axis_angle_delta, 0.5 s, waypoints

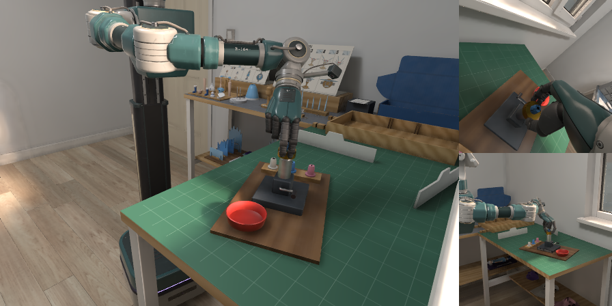R 631 103 943, -1 1 -100, 70 -71 -2, 34, tips 15 22 124, 24 71 125, 6 71 125, -10 42 56, -22 42 51. Camera 1063 -342 1179, -77 51 -39, 54 84 4

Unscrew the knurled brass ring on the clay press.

position: 0.2 -0.1 0.2; rotation: 0.01 -0.01 1.00 54.3; gripper: 1.9; thumb: 0.1 2.0 -0.5; index: -0.1 -0.9 -0.2; middle: 0.0 -0.9 -0.3; ring: 0.0 -0.1 0.1; little: 0.1 0.0 0.0
